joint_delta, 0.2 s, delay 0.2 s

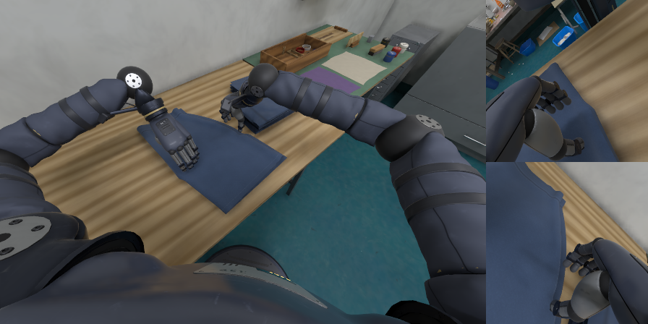R joints 81 7 -83 83 67 -60 22, 546 140 67, 0 0 -100, 57 82 0, 54, tips 15 12 125, 21 81 126, 4 81 126, -13 81 122, -28 84 109. L joints 53 68 -51 112 116 -94 -81, 367 266 59, -1 -1 -100, 57 82 -1, 54, tips 15 -12 124, 21 -81 125, 4 -81 125, -12 -82 122, -28 -83 109. Torso joints 587. Base. Head 12 56. Camera 120 15 486, 55 12 -83, 21 -98 0

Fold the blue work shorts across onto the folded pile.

R494500497498495505499500t500501500i500500500m500500500r500500500l500500500 L494499499499495505495499t500501500i499500500m500500500r500500500l500500500
